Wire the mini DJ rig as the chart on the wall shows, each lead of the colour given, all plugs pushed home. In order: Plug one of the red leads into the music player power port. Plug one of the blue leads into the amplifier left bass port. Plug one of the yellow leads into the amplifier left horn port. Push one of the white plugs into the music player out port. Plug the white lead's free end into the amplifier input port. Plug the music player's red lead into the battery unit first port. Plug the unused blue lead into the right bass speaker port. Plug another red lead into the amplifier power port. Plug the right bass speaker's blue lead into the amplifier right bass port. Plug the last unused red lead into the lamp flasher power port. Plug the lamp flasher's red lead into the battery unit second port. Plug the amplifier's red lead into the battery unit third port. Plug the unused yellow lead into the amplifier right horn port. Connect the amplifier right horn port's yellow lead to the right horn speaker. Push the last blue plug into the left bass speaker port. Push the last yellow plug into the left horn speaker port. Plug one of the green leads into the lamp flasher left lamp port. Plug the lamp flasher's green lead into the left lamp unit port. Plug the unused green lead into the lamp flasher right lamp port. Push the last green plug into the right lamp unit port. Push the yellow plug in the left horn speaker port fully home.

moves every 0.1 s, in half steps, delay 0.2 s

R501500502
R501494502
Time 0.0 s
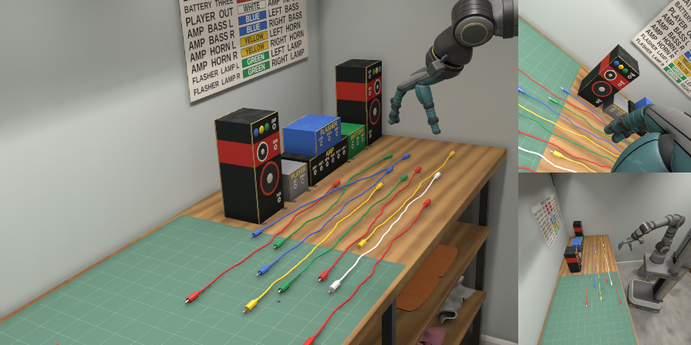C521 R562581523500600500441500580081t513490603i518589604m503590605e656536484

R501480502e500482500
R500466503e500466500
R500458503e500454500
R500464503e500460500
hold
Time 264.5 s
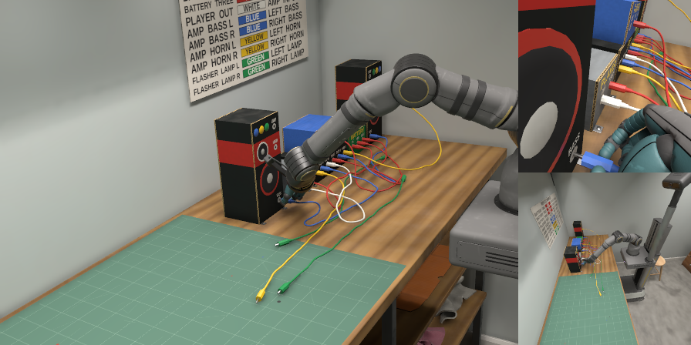C521 R503656612451583528561509579002t514527590i516547592m505537554e569568553

R495500504501500504500t502514493i502487492
R491500503505500507500t502515492i502486490
R486500503507500508500i501485490
R484500504507500508500t503515492m500500499
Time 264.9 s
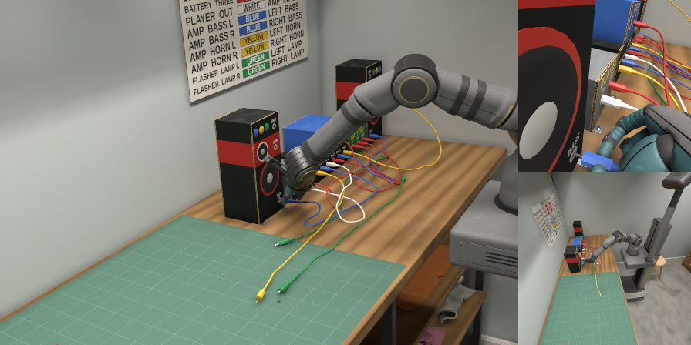C521 R503656612451582529561509579002t515528590i518547592m505538553e569569553

R485500505505500507500
R485498505
R484498508
R482498509
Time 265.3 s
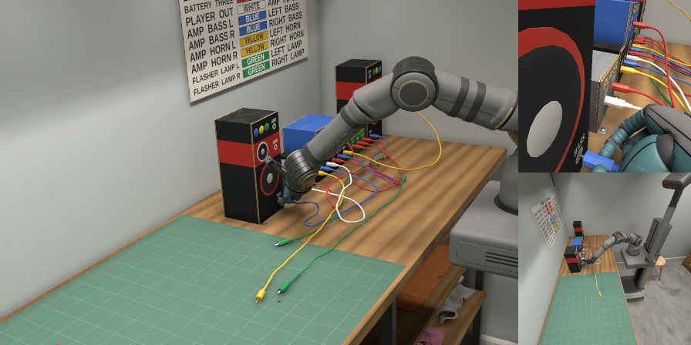C521 R502656613448579531561509579002t514528590i515547592m505538553e568570552

R482498509
R480500509
hold
hold
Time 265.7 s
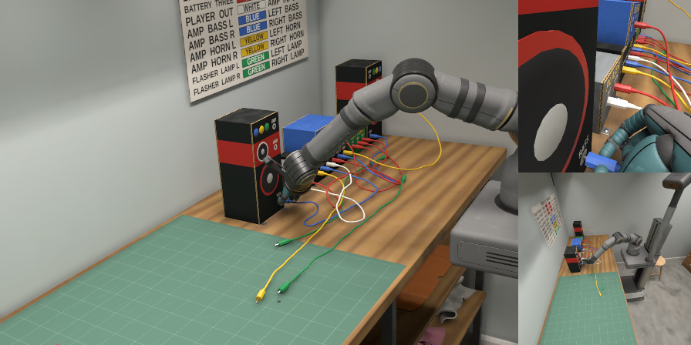C521 R501656613447579532561509579002t513529589i515548592m505538552e568571552

hold
R491498503
Rt505514494
hold
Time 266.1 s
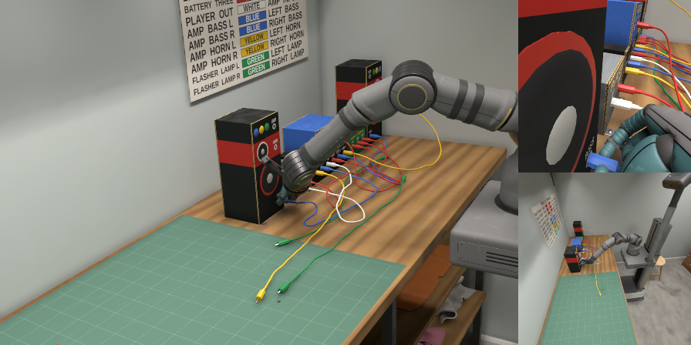C521 R500656614447579532561509579001t513529589i515548592m505538552e568572553

hold
R494500500t503507497i502492495
R497500499t500500499i500499500
Rt500499500i500501500
R499498498t500498500i500501500
R504492494t500497500i500502499
R511482490t500497501e507478483
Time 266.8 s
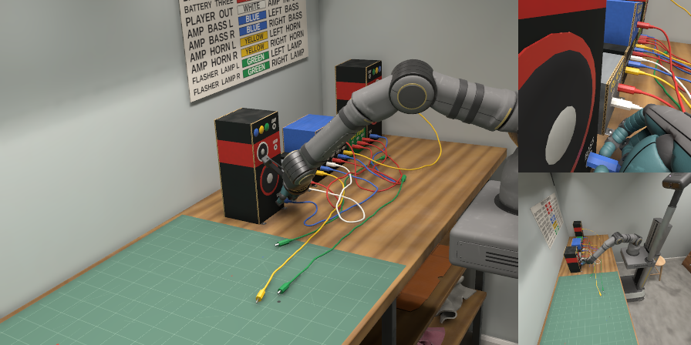C521 R500656614447579532561509579003t513528589i515549592m505538552e568571553

R520468480500496500500t500498500i499501499
R526456467502492499500t500498500i499503500
R526450448501480497500t501498501i499505500m500499504
R525448434501468496500i499504500m500500505
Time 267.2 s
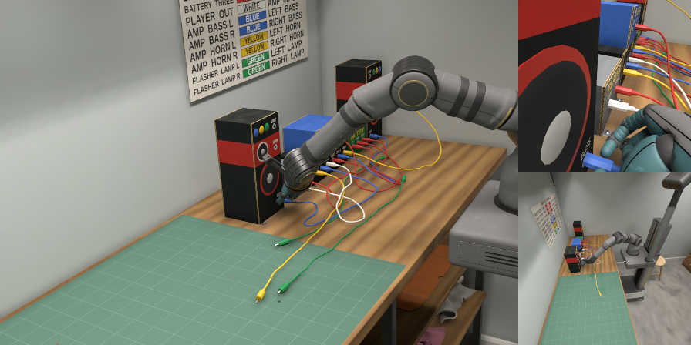C521 R501655613447579532560509579007t513525589i515552592m505538552e569568551

R519454417501458496500i500502500m500500505
R512462409501452496500m500500505
R506470404502452495500t501499500m500500504
R501478402502452495500m500499504
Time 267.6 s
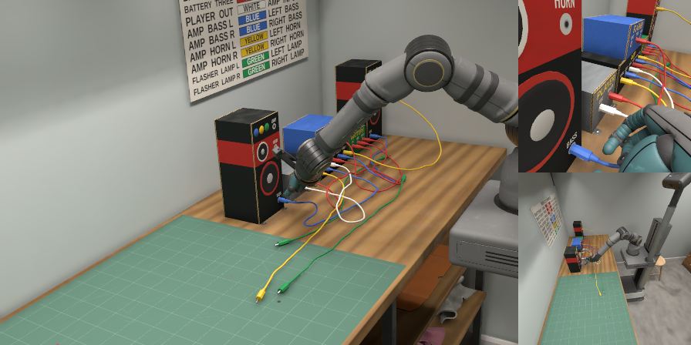C521 R505646603444579524548508587010t513524590i514556592m505538557e574557544

R496482400502452495500
R491486399502450495500
R489490398502450495500e530478464
R489494400503450497500
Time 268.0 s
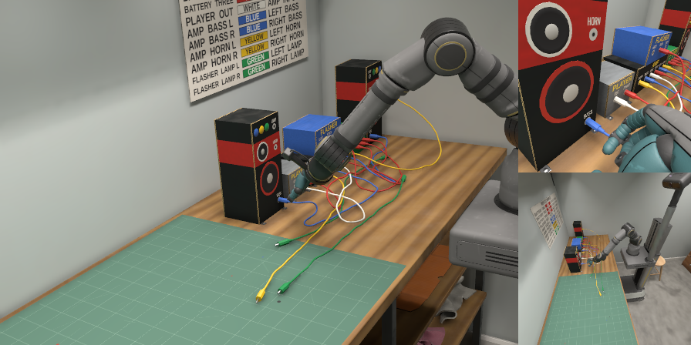C521 R505642587441580510524505597011t514523590i515556592m505537562e581549538

R487496398503452497500
R485500399503452497500
R483502400503452497500
R483504400503450497500
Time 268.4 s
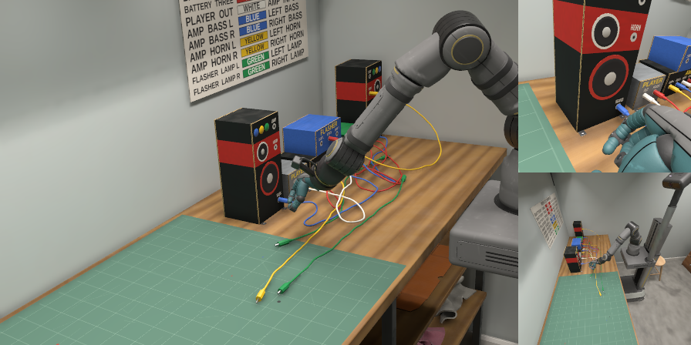C521 R503641570442582496496503600011t514523590i515556592m505536562e585546532

R481506400504450499500
R481508399504450499500
R481512400504450499500
R479516401504452499500
